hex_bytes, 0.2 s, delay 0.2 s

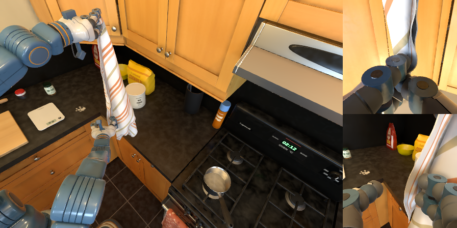R -292 691 543, -22 21 95, 98 0 22, 45, tips 0 -34 116, 15 33 117, -15 33 117. L -218 204 563, 46 0 89, -89 0 46, 0, tips 0 -1 112, 23 4 113, -22 -1 116. Camera 1870, 6 74 67, 100 -8 0

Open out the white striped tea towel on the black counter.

8008008008008008009AC800800800800800800800800800800800800800800800FFF800800800800800800800800800
